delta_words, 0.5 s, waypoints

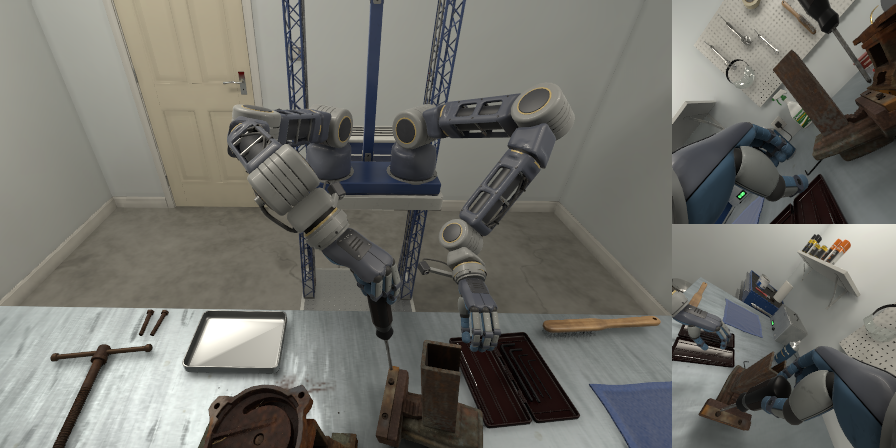R 65 379 367, 23 97 1, 79 -18 -58, 14, tips 13 21 104, 13 58 105, 5 38 53, -8 36 48. L 258 555 415, -6 82 -57, -5 57 82, 30, tips 13 -18 105, 18 -61 105, 3 -60 105, -10 -61 102. Camera 667, 0 57 82, 100 0 0

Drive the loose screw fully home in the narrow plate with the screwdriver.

R right 1 down 3 tipnear 2 ccw 10 tipleft 1 close 14t504533485i505467484m500500500r500500500 L left 6 up 5 near 5 tipaway 3 tipleft 1 open 1t500500499i500499500m500500500r500500500
